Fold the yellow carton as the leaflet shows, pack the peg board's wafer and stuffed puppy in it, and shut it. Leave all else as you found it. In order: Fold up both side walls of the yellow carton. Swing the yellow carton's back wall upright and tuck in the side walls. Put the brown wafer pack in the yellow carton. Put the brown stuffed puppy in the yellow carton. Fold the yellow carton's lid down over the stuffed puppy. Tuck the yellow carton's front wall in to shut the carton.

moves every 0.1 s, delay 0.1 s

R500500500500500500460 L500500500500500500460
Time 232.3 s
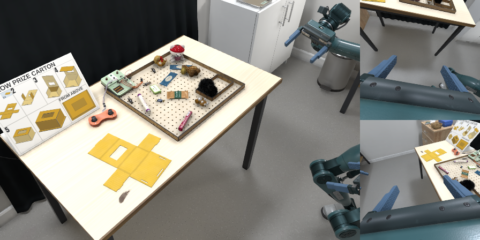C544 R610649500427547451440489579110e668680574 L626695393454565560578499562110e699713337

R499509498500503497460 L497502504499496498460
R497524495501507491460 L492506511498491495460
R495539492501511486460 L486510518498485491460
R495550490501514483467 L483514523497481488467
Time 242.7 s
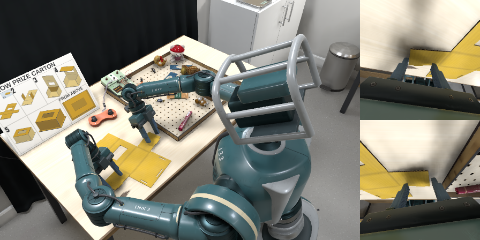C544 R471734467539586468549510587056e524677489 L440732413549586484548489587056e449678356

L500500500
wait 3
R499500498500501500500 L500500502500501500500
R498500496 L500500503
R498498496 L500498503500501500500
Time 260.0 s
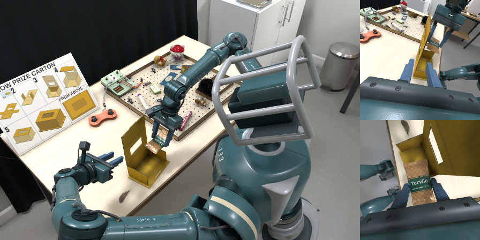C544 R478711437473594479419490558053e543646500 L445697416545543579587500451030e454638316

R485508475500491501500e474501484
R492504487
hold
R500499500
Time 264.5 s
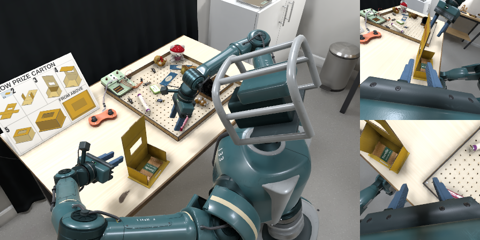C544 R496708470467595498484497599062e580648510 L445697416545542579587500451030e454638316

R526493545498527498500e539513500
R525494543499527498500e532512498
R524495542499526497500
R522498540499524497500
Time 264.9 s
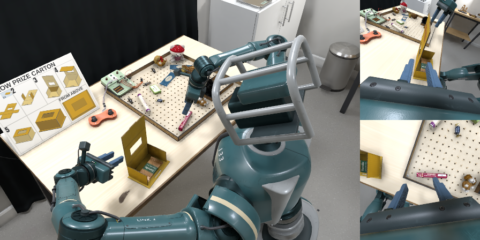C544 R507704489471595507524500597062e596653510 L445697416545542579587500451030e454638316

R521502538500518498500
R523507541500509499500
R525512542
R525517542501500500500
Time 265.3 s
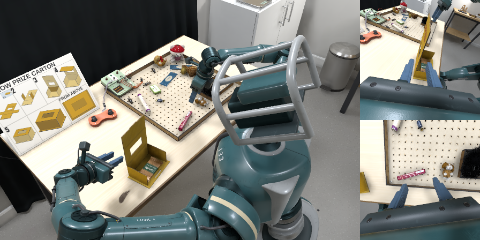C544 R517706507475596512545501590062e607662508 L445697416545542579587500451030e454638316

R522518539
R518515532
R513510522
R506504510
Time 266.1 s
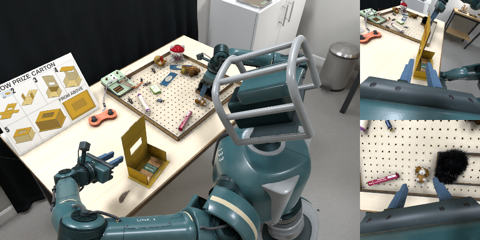C544 R527714524475596513544500590062e615668505 L445697416545542579587500451030e454638316

R498509502500514500500
R497511503500517500500
R497512503500516500500
R497517504500513500500
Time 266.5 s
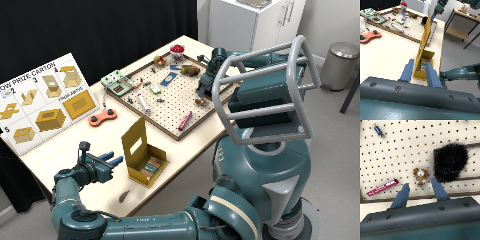C544 R526718525478596518563500577054e612667506 L445697416545542579587500451030e454638316

R498523504500509500500
R498526503500505500500
R497525503
R498521502
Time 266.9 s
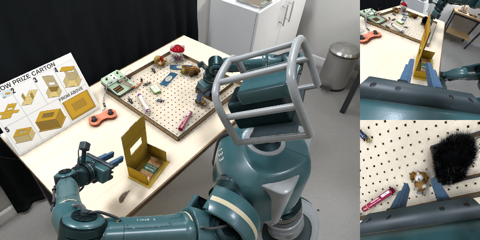C544 R524730527480596519570500571054e610666507 L445697416545542579587500451030e454638316

R499516501500500500500
R499508501
hold
hold
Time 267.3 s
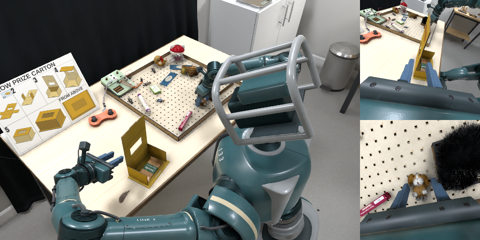C544 R524733527480596519570500571054e608666507 L445697416545542579587500451030e454638316

hold
R500500500500500500460
hold
hold
hold
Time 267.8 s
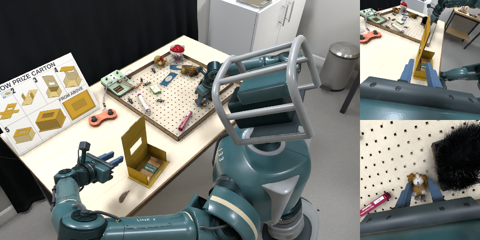C544 R524733527480596519570500571031e609666507 L445697416545542579587500451030e454638316

hold
hold
hold
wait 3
R501488499
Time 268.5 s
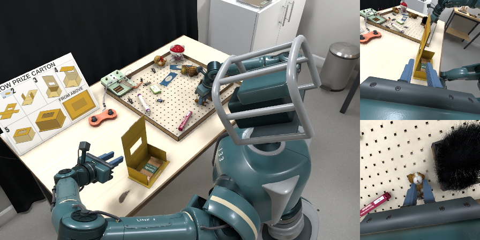C544 R524733527480596519570500571016e608666507 L445697416545542579587500451030e454638316

R502476497
R501466495
R498462491500499500500
R491465481500494500500
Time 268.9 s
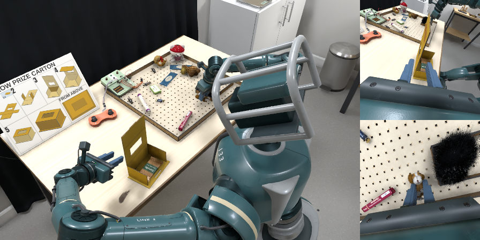C544 R525722525480596519570500571015e611666506 L445697416545542579587500451030e454638316

R483470471501489500500
R478476464501487500500
R475481460500487500500
R474486458500488500500
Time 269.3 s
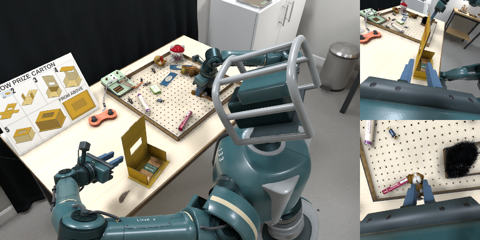C544 R517709512477596517558499582015e603661509 L445697416545542579587500451030e454638316

R475490459501487500500e472483506
R478495462501482500500e475485504
R481499466501476500500e480490503
R480503463501473500500e477492503
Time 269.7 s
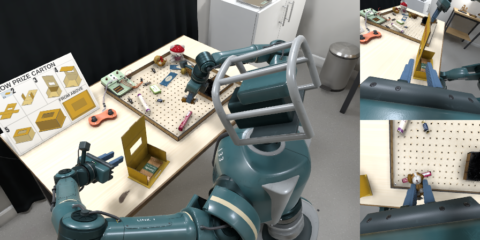C544 R507706494474596513536498593015e592655511 L445697416545542579587500451030e454638316

R478505460501473501500e470490501
R477506457501474501500e467488500
R477507456502474501500
R477506456502473501500
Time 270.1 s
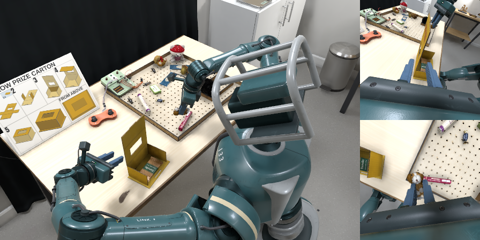C544 R497708476470595503496495600015e577650511 L445697416545542579587500451030e454638316

R477506456501473500500
R477506456501473500500
R477506456501474501500
R477506456501474501500e458496487
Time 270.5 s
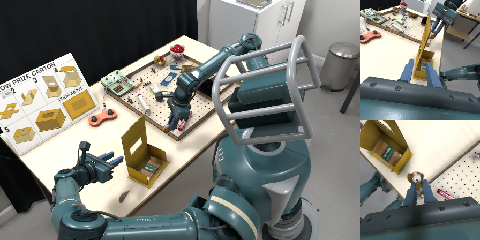C544 R487711457471595494456493590015e558649508 L445697416545542579587500451030e454638316

R477506456501473501500e457497483
R478507456502473501500e457501481
R479506458501475501500e460504480
R482505465501479501500
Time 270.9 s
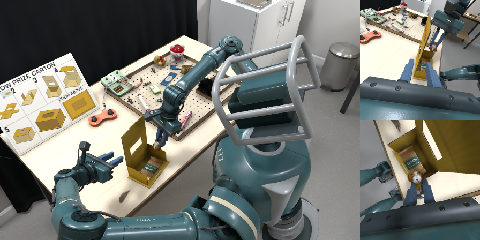C544 R478714437475596485425490565015e540649499 L445697416545542579587500451030e454638316

R487504474501484500500
R493502486500491500500
hold
R500500500
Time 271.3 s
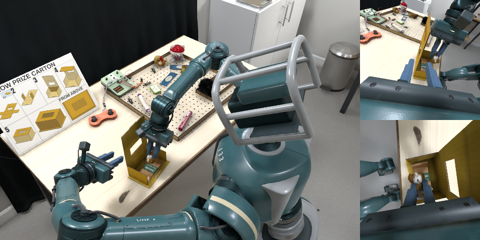C544 R473715428478596481413490549015e533650495 L445697416545542579587500451030e454638316

hold
hold
R494514503
R489528505
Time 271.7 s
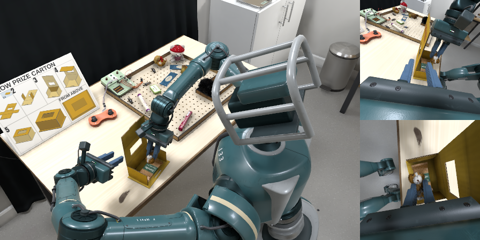C544 R472717428478596481413489549015e533651495 L446697416545542579587500451030e454638316

R490533504
R495528502
R498522501
R499514501
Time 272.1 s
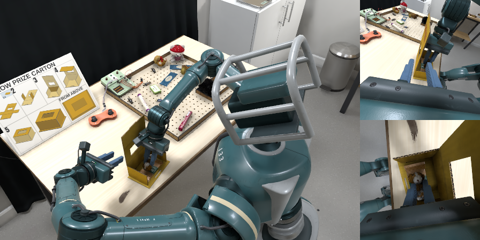C544 R469730429478596481413490549015e530658494 L445697416545542579587500451030e454638316

R500507500
hold
hold
hold
R500500500500501500531
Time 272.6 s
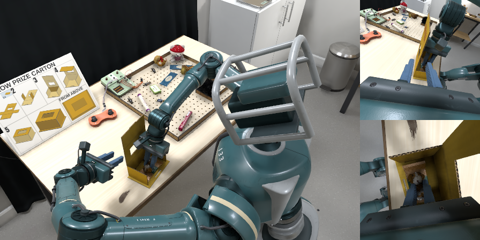C544 R469731429478596481413490549015e530659494 L445697416545542579587500451030e454638316

hold
hold
hold
hold
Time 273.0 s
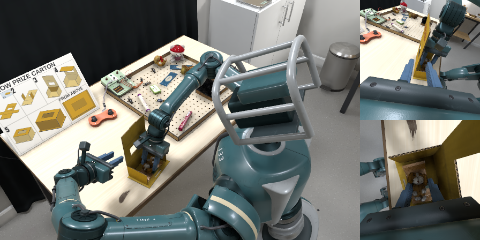C544 R469731429478596481414490550047e530659494 L445697416545542579587500451030e454638316

hold
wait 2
R501492499e501493500 L501501501
R502480499e503485500 L502501502500500501500
R503467498 L503502504500499501500
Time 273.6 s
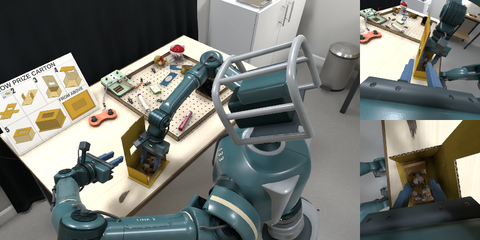C544 R470727429477596481414490550046e530656494 L446698416544542579587501451030e454638316

R505457497 L504502506500499501500
R504451497498499500500 L505503507
R502451496495499501500 L504503507500500501500
R499450496491500501500 L503504507
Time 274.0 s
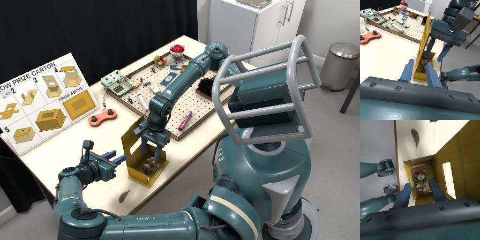C544 R471710428477595479414490549046e534648495 L447699419543543579587501451030e453638317

R497449497487500502500 L504504507
R494451497485499503500 L504504507
R492453498485499503500e510497505 L504504507
R484459502486499503500 L504503507
